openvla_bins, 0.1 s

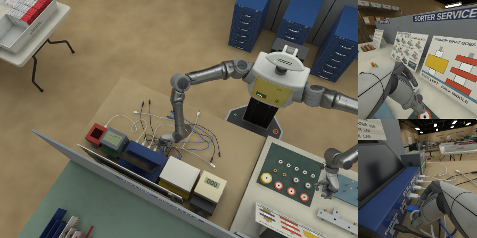R -114 216 1902, -24 86 46, -88 -39 26, 2, tips 18 38 122, 19 63 124, 7 49 67, -11 46 60. L 780 411 1550, -40 63 66, -54 -75 38, 12, tips 16 -31 122, 18 -71 123, 7 -47 80, -11 -43 71. Base. Camera 1838, -5 -43 -90

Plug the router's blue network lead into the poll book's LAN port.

128 129 128 128 128 128 1 128 128 128 128 128 128 128 128 128 128 128 128 128 128 128 128 128 128 28 128 128 128 128 128 128 128 128 128 128 128 128 128 128 128
